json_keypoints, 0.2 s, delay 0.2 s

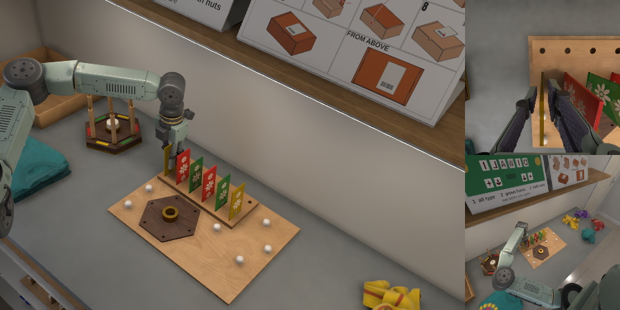R 748 -59 76, 0 0 -100, -3 -100 0, 19. Base. Camera -28 -775 1025, 63 41 -66, 61 -79 9
{"arm": {"points": [748.3, -59.0, 196.3, 748.9, -38.8, 76.4, 747.8, -78.3, 76.2]}, "base": [0.0, 0.0, 0.000]}

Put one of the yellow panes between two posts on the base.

{"arm": {"points": [748.3, -59.0, 196.1, 748.7, -48.5, 76.2, 748.1, -68.6, 76.1]}, "base": [0.1, 0.0, 0.000]}
